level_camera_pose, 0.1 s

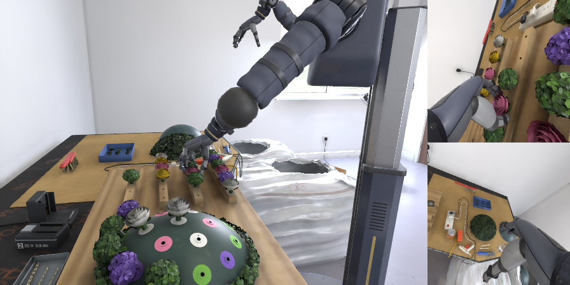R 160 -132 1440, 0 100 0, -93 0 37, 96, tips 15 -12 123, 21 106 124, 4 106 125, -13 107 122, -28 104 102. L -72 338 939, -14 93 -33, 92 0 -40, 45, tips 15 -15 124, 24 -75 125, 6 -75 125, -10 -41 65, -21 -39 59. Base. Camera 471, 0 24 97, 100 -1 0
R540467610500600500407500537096t500500500i500500500m500500500r500500500l500500500 L482585485486593467592500460045t500500500i500500500m500500500r500500500l500500500 B500500500

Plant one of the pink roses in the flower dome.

L482584485486593467592500460028t501488498i499504499m500506499r500500498l501500497
